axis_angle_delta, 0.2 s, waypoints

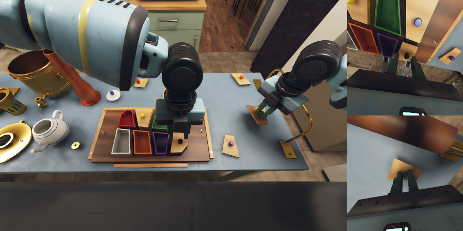R 469 -316 798, 0 1 -100, -87 -49 -1, 14. L 369 -15 833, -19 0 -98, 2 -100 0, 32. Base. Head 0 58. Camera 211 -1 1198, 52 0 -85, 0 -100 0

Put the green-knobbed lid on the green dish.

right position: 0.0 1.8 4.0; rotation: 0.00 0.00 1.00 16.9; gripper: 0.0
left position: 5.3 3.2 0.9; rotation: 0.00 -0.84 -0.55 1.6; gripper: 3.3
base: 0.0 0.0 0.0
head: -0.1 0.0
